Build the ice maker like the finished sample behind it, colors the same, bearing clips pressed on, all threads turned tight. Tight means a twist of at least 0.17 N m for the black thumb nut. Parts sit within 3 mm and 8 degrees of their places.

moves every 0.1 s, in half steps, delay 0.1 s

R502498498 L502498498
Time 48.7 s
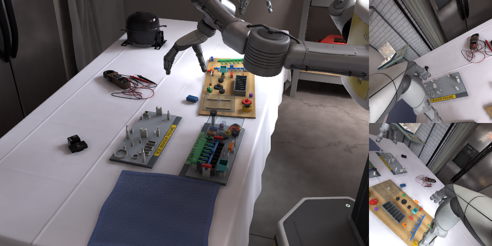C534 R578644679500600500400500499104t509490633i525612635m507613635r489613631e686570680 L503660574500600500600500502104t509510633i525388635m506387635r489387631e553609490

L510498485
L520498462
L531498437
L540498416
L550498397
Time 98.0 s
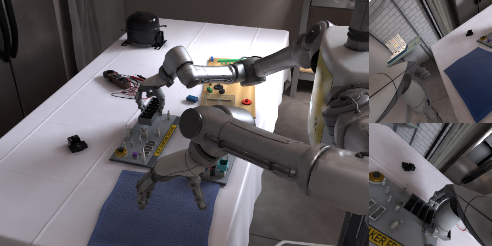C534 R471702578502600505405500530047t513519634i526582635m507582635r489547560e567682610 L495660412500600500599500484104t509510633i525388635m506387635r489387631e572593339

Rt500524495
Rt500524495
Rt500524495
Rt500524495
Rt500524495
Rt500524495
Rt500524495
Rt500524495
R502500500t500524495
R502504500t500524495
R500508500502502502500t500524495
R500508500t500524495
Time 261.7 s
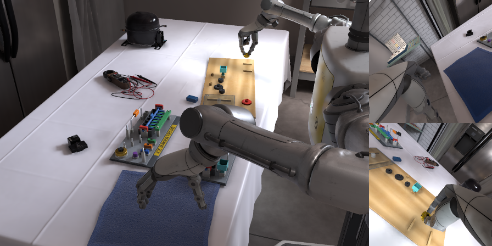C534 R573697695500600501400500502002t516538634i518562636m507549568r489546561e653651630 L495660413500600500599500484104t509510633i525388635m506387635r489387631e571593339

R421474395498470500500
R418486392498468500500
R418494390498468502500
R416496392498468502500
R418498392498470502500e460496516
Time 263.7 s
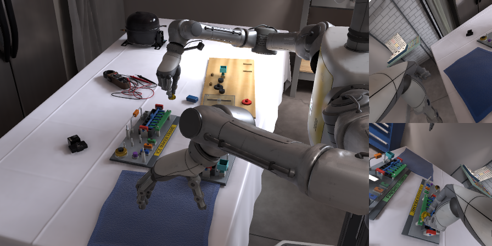C534 R487692586500600500453501412001t516538634i518562636m507549568r488546561e582659631 L495660412500600500599500484104t509510633i525388635m506387635r489387631e571593339

R419498394500470502500
R419496394500470502500
R421498395500470502500
R425500399500472502500
R433510412500474502500
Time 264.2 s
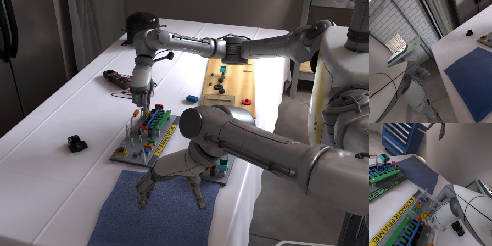C534 R466692559500600500480500402001t516538634i518562636m507549568r488546561e551661612 L495660412500600500599500484104t509510633i525388635m506387635r489387631e572593339

R446520427500478502500
R467538456500484502500
R486550480500490502500
R498546498
R502534502
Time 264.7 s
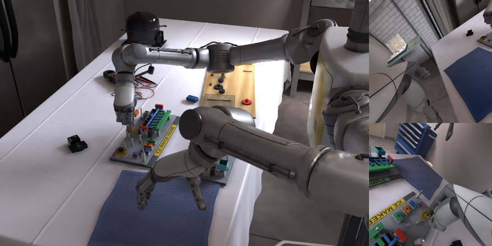C534 R455701545500600500496500400001t516538634i518562636m507549568r488546561e535661595 L495660412500600500599500484104t509510633i525388635m506387635r489387631e572593339

R504518502
hold
R502498502
hold
R502498502
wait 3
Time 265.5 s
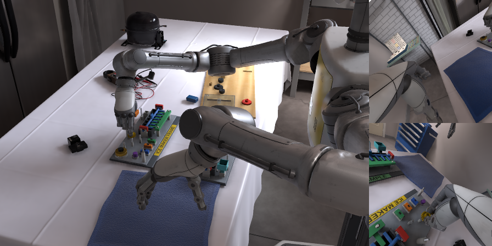C534 R455704545500600500495500400001t516538634i518562636m507549568r488546561e536663594 L495660412500600500599500484104t509510633i525388635m506387635r489387631e572593339

hold
R504500504
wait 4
Rt505517494r500501500
Rt505517494
Rt505517494
Rt505517494
R502500500t505517494
R502504500500500504500t505517494
R502508500t505517494
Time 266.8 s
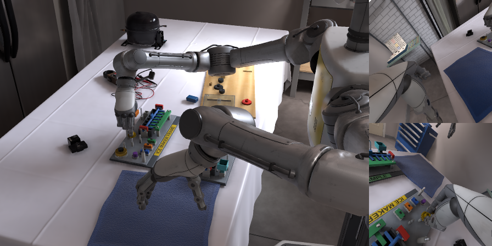C534 R455705546500600500495500400001t516538634i518562636m507549568r488547561e536663595 L495660412500600500599500484104t509510633i525388635m506387635r489387631e572593339

R502510500t505517494
R502510500t505517494
R502512502t505517494
R502512502t505517494
R502510500t505517494
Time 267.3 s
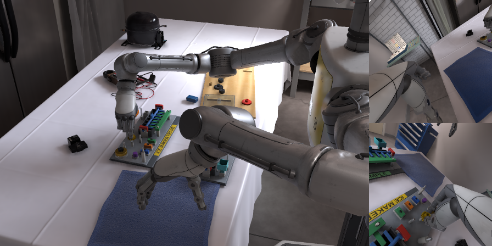C534 R455708545498600500495500400001t516538634i518562636m507549568r488547561e537665594 L495660412500600500599500484104t509510633i525388635m506387635r489387631e572593339

R502510500t505517494
R504510500t505517494
R504506500t505517494
Rt505517494
R502498502t505517494
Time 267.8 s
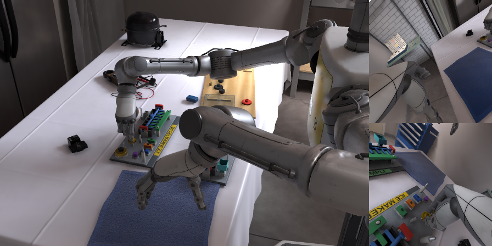C534 R455711545498600500495500400001t516538634i518562636m507549568r488547561e537666594 L495660412500600500599500484104t509510633i525388635m506387635r489387631e572593339

Rt505517494
Rt505515495i502486495
Rt502506498i501494498
Rt500499500i500501500
hold
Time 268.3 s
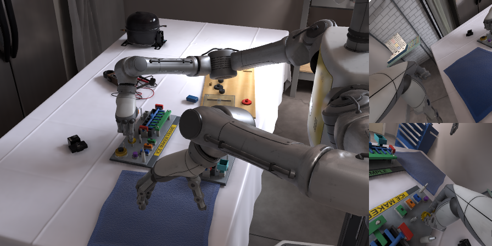C534 R455711545498600500495500400002t516538634i518562636m507549568r488547561e537666594 L495660412500600500599500484104t509510633i525388635m506387635r489387631e572593339

Rt500499500
Ri500500499
Rt500498500i500502500
Rt499496500i499504500
Ri499504500
